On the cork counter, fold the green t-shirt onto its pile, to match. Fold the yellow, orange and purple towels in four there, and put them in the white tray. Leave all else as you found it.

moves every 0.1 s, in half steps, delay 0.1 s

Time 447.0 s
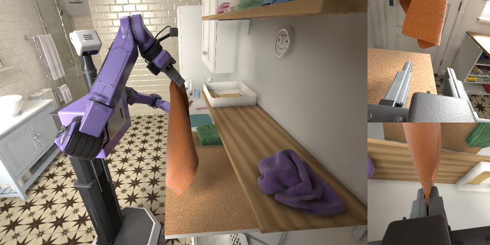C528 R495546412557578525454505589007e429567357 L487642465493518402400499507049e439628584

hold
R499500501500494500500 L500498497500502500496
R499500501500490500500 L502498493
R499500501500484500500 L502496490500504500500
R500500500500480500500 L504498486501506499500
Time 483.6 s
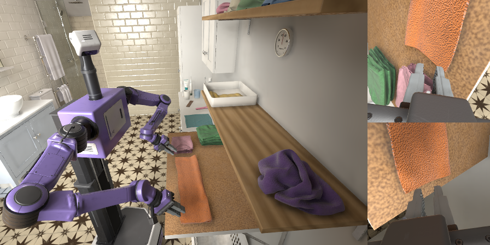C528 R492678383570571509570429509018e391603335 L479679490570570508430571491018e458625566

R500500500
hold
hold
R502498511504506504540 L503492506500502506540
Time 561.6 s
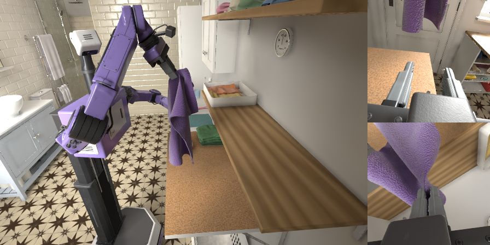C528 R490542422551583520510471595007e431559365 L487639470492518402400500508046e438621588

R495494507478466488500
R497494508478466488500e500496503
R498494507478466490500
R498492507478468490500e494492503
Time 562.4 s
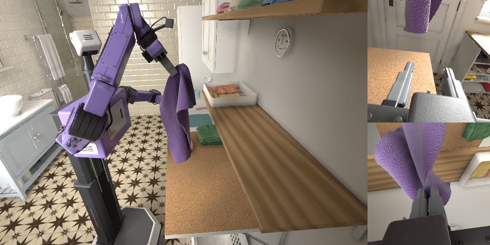C528 R489540425554582520468498595007e431558366 L487639470492518402400500508046e438621588

R498494507479466489500
R498494507479468489500
R497492508479468489500e499496501
R498494507481472490500e496494501
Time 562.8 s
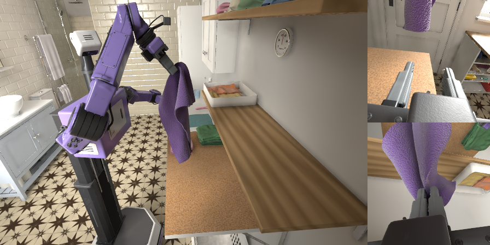C528 R489539426556580521450513586007e431558367 L487639470492518402400500508046e438621588

R497494506485478492500
R497498503490486495500
hold
hold
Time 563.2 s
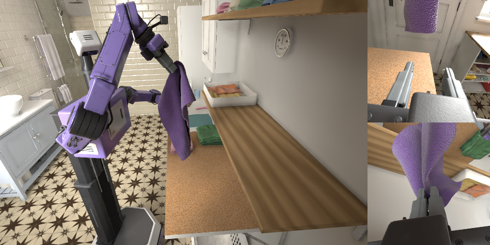C528 R488538427557580521441522578007e431558367 L487639470492518402400500508046e438621588

hold
hold
hold
R500498500
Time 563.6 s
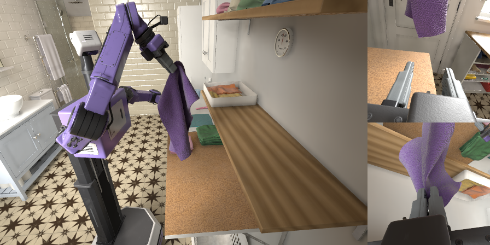C528 R488538427557580521440523577007e431558367 L487639470492518402400500508046e438621588

hold
hold
hold
hold
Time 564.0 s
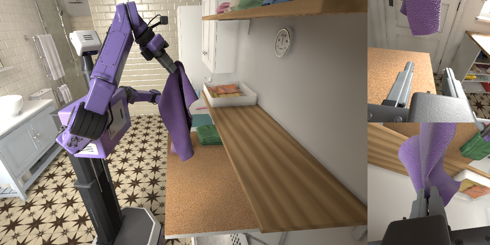C528 R488538427557580521440523577007e431558367 L487639470492518402400500508046e438621588

hold
hold
hold
hold
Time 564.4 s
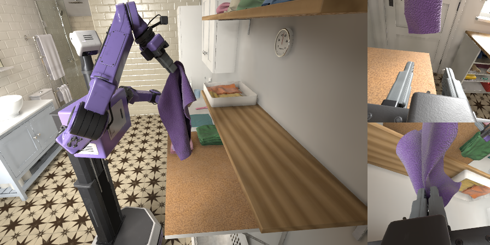C528 R488538427557580521440523577007e431558367 L487639470492518402400500508046e438621588

hold
hold
hold
hold
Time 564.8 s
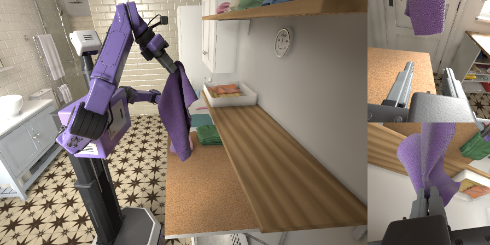C528 R488538427557580521440523577007e431558367 L487639470492518402400500508046e438621588

hold
hold
hold
hold
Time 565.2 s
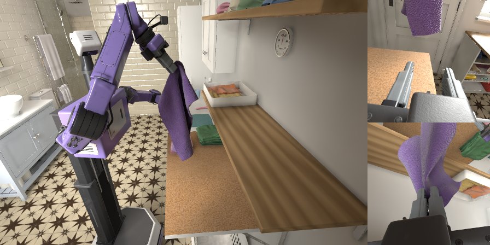C528 R488538427557580521440522577007e431558367 L487639470492518402400500508046e438621588

hold
hold
hold
hold
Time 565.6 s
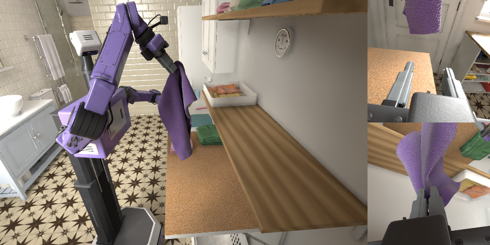C528 R488538427557580521440523577007e431558367 L487639470492518402400500508046e438621588

hold
hold
hold
hold
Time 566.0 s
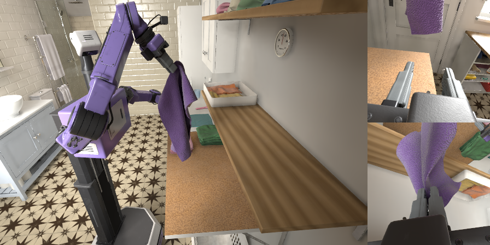C528 R488538427557580521440522577007e431558367 L487639470492518402400500508046e438621588

hold
hold
hold
hold
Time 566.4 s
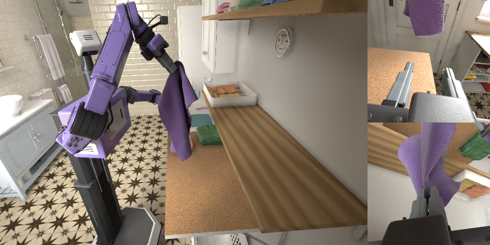C528 R488538427557580521440523577007e431558367 L487639470492518402400500508046e438621588

hold
hold
hold
hold
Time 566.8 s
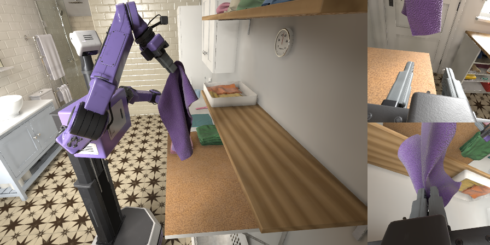C528 R488538427557580521440523577007e431558367 L487639470492518402400500508046e438621588

hold
hold
hold
hold
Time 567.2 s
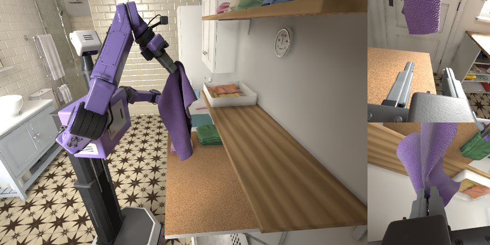C528 R488538427557580521440522577007e431558367 L487639470492518402400500508046e438621588

hold
hold
hold
hold
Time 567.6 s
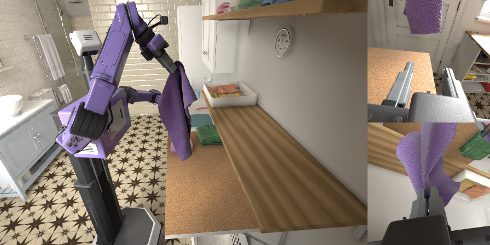C528 R488538427557580521440522577007e431558367 L487639470492518402400500508046e438621588

hold
hold
hold
hold
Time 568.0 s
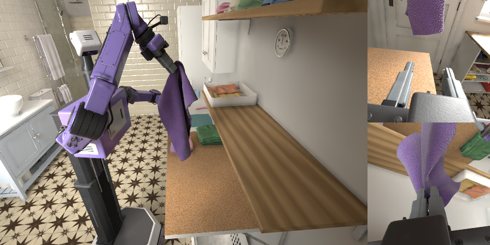C528 R488538427557580521440523577007e431558367 L487639470492518402400500508046e438621588

hold
hold
hold
hold
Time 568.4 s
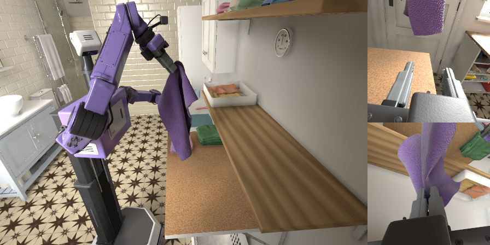C528 R488538427557580521440523577007e431558367 L487639470492518402400500508046e438621588

hold
hold
hold
hold
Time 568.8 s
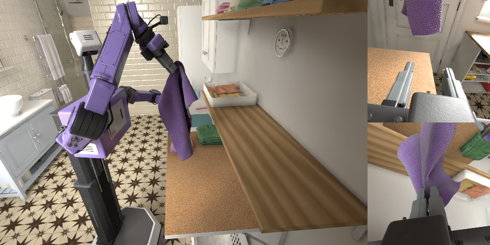C528 R488538427557580521440522577007e431558367 L487639470492518402400500508046e438621588

hold
hold
hold
hold
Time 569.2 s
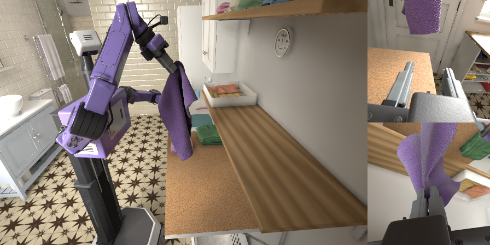C528 R488538427557580521440523577007e431558367 L487639470492518402400500508046e438621588

hold
hold
hold
hold
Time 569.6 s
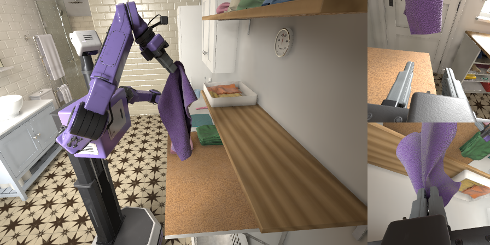C528 R488538427557580521440522577007e431558367 L487639470492518402400500508046e438621588

hold
hold
hold
hold
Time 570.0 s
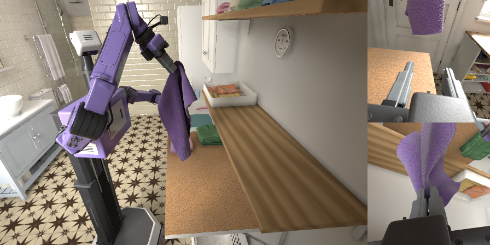C528 R488538427557580521440522577007e431558367 L487639470492518402400500508046e438621588

hold
hold
hold
hold
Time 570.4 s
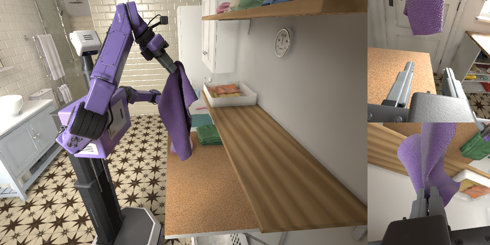C528 R488538427557580521440523577007e431558367 L487639470492518402400500508046e438621588

hold
hold
hold
hold
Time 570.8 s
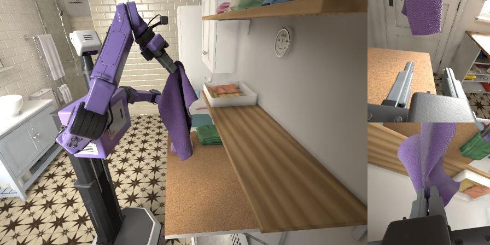C528 R488538427557580521440522577007e431558367 L487639470492518402400500508046e438621588

hold
R500500500500494500500
R501502499500488500500
R503502497500482500500
R504502496500478500500e499510490
R504504496500474500500
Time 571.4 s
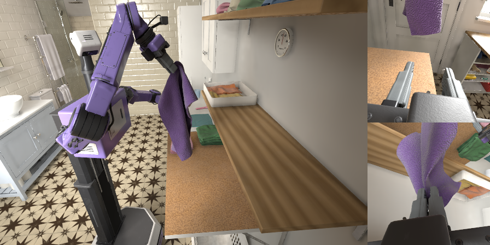C528 R489538427555580524436523573007e432559367 L487639470492518402400500508046e438621588

R504504496500474500500
R504504496500474500500
R504502496500474500500
R504502496500472500500
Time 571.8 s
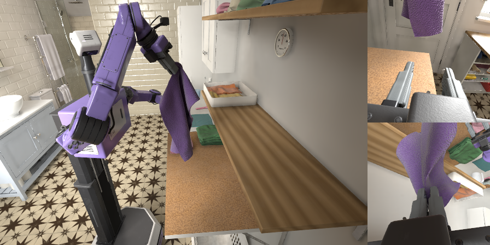C528 R489539426551580532425523563007e432561365 L487639470492518402400500508046e438621588

R504502496500472500500
R502504496500474500500
R503504494500474500500
R503504494500474500500
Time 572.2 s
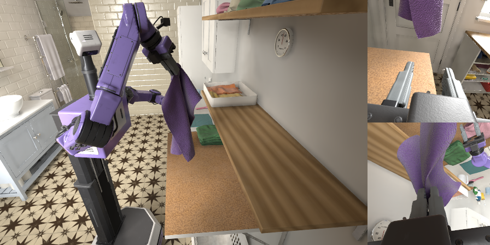C528 R490540425545580540416523550007e434563365 L487639470492518402400500508046e438621588

R504504496500474500500
R504502496500474500500
R503502497500474500500
R502502496500472500500
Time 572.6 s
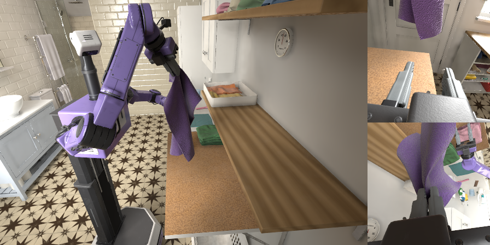C528 R491540424538580547409522536007e436565365 L487639470492518402400500508046e438621588

R503504497500472500500
R504504496500474500500
R504504496500474500500
R504504496500474500500
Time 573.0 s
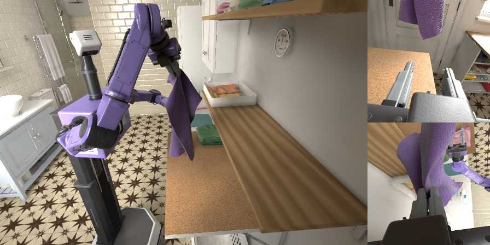C528 R492541424530580552405522520007e437566367 L487639470492518402400500508046e438621588

R504502496500474500500
R503502497500474500500
R503502497500474500500
R503504497500474500500
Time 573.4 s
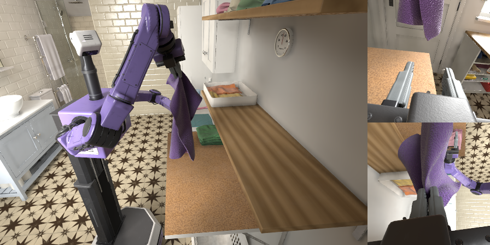C528 R493542423521580557403522505007e438566368 L487639470492518402400500508046e438621588

R504504496500474500500
R504504496500474500500
R503504494500472500500
R503502494500472500500
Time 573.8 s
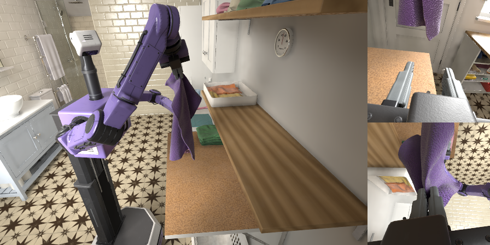C528 R493542422512580559403522489007e439565371 L487639470492518402400500508046e438621588

R503502494500474500500
R503502497500478500500
R503502497500484500500
R501502499500490500500
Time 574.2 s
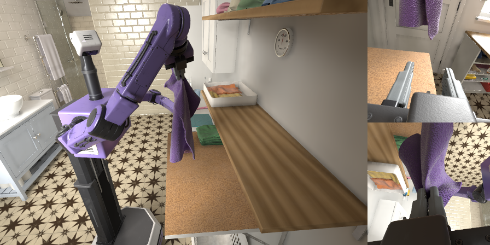C528 R494543421502580561406522474007e440563374 L487639470492518402400500508046e438621588

hold
hold
hold
hold
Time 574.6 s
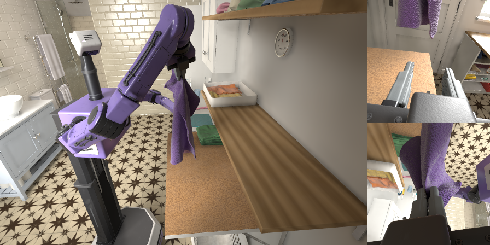C528 R494543421500580561407522470007e440562375 L487639470492518402400500508046e438621588

hold
R497500500
hold
hold
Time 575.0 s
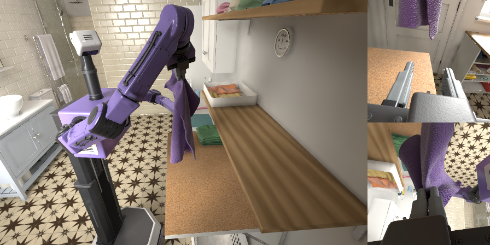C528 R494543421500580561407522470007e440562374 L487639470492518402400500508046e438621588

R499498499500498500500
hold
hold
hold
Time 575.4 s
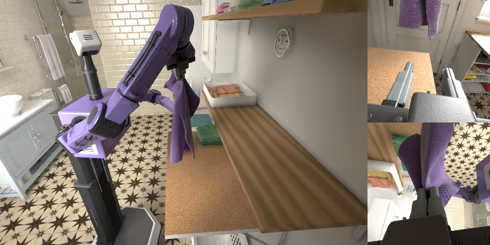C528 R494543421499580561407522470007e440562375 L487639470492518402400500508046e438621588

hold
hold
hold
hold
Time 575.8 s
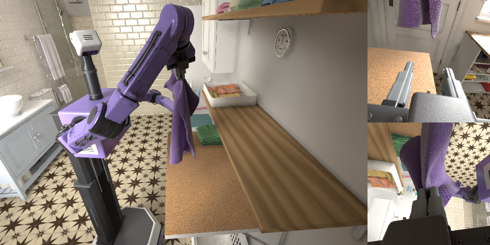C528 R494543421499580561407522470007e440562375 L487639470492518402400500508046e438621588

hold
hold
hold
hold
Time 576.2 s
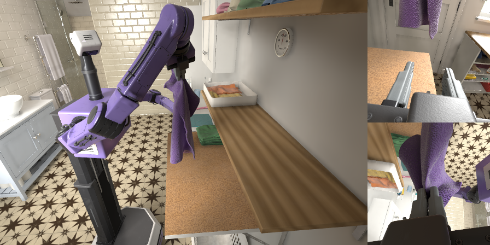C528 R494543421499580561407522470007e440562375 L487639470492518402400500508046e438621588

hold
hold
hold
hold
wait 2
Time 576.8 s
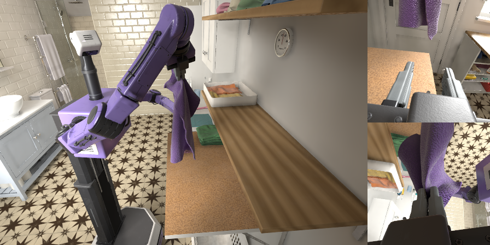C528 R494543421499580561407522470007e440562375 L487639470492518402400500508046e438621588

hold
hold
hold
hold
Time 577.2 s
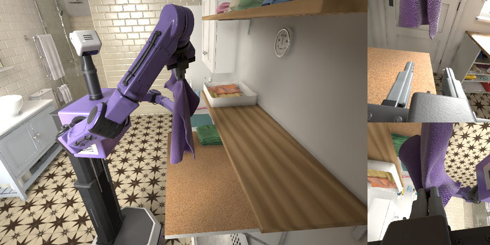C528 R494543421499580561407522470007e440562375 L487639470492518402400500508046e438621588

hold
hold
hold
hold
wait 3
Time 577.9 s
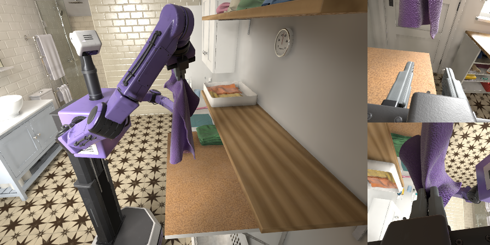C528 R494543421499580561407522470007e440562375 L487639470492518402400500508046e438621588

hold
hold
hold
hold
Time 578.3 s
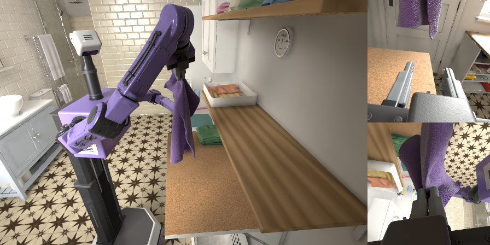C528 R494543421499580561407522470007e440562375 L487639470492518402400500508046e438621588

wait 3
L499498487497502500494
L499498474493506501500
L499498457491512502500
L501500448489516502500
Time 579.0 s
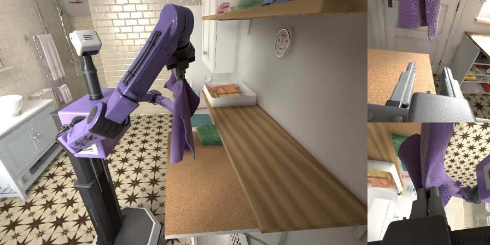C528 R494543421499580560407522470007e440562375 L487639468491516402400500509040e439622587

L502500439487516504500
L500500438487516504500
L500500438487516504500
L502498439486516502500
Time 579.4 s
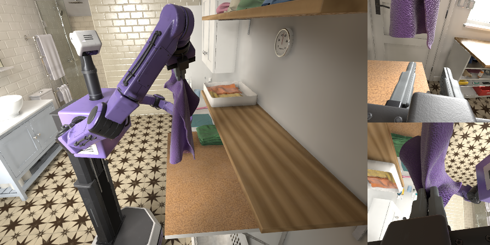C528 R494543421499580560407522470007e440562375 L487639456480508402402499520040e448629575

L502498439486516502500
L500498441487516504500
L500500449489514502500
L499500457491512502500
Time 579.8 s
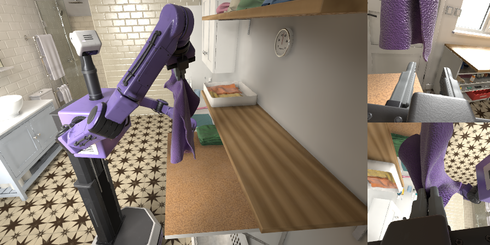C528 R494543421500580560407522470007e440562375 L488639447471500404404499529040e453633566

R499500501 L495500464
L489498464
L485498462
L486498461
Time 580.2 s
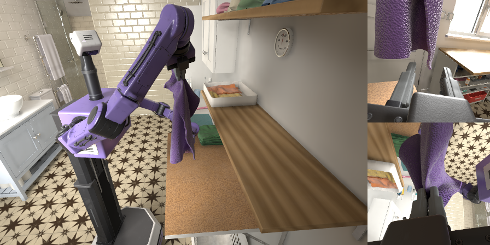C528 R494543421499580561407522470007e440562375 L487639440465496406406500535040e456635558

L486498461
L486498461
L484498461
L485498462
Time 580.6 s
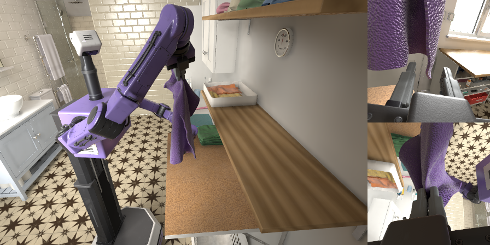C528 R494543421499580561407522470007e440562375 L484638432465496406406500535040e457636553

L489498475
hold
L499500499
hold
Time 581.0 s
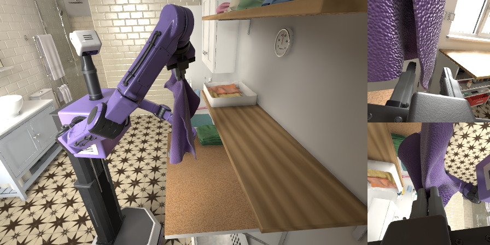C528 R494543421499580561407522470007e440562375 L482638427465496406406500535040e458637551

hold
hold
hold
hold
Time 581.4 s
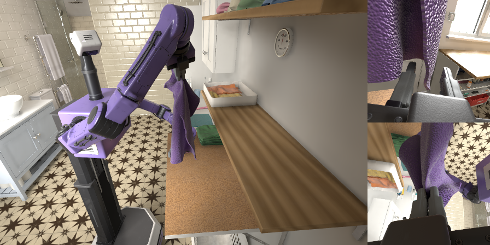C528 R494543421499580561407522470007e440562375 L483638428466496406406500534040e458637551

hold
hold
hold
hold
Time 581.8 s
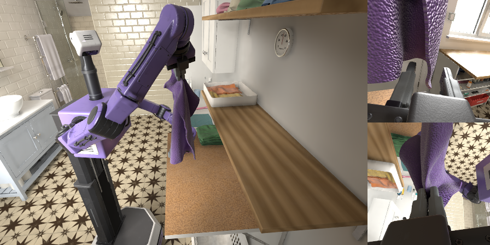C528 R494543421499580561407522470007e440562375 L483638428466496406406500534040e458637551

hold
hold
hold
hold
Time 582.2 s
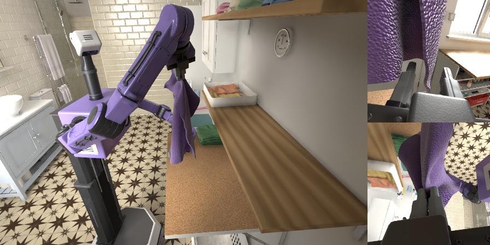C528 R494543421499580561407522470007e440562375 L483638427466496406406500534040e458637551

hold
hold
hold
hold
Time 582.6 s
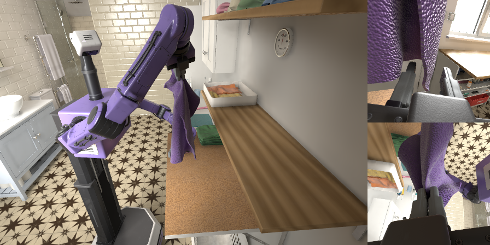C528 R494543421499580561407522470007e440562375 L483638428466496406406500534040e458637551

hold
hold
hold
hold
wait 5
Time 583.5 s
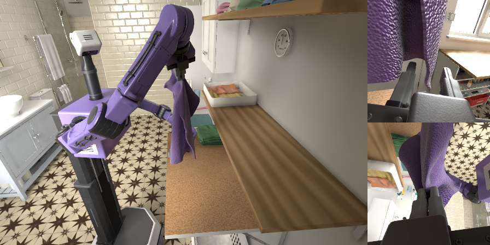C528 R494543421499580561407522470007e440562375 L483638428466496406406500534040e458637551

hold
L497500494500500500492
L496500487
L494500487500500500492
L496500493
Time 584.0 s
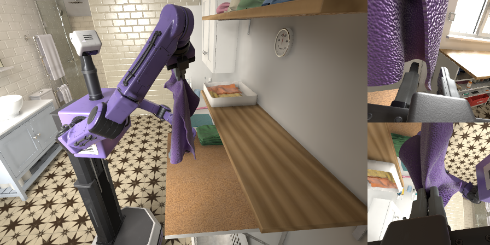C528 R494543421499580561407522470007e440562375 L482638426466496406406500534023e458637550

L499500499500500500492
hold
L500500500500500500494
hold
